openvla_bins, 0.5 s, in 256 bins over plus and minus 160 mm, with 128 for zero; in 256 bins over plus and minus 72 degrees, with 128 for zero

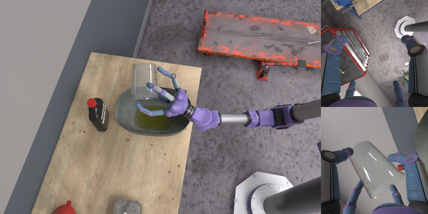R -46 -82 1175, -86 -51 -7, -51 86 -9, 162, tips 0 -91 179, 65 0 180, 1 90 179, -62 0 180. L 365 807 469, 5 42 91, -10 -90 42, 195, tips 0 110 179, 110 0 179, 0 -110 179, -110 0 179. Camera 2187, -5 -42 -91

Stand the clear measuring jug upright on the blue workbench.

129 113 155 80 128 130 211 128 128 128 128 128 128 128 128 128 128 128 128 128 128 128 128 128 128 255 128 128 128 128 128 128 128 128 128 128 128 128
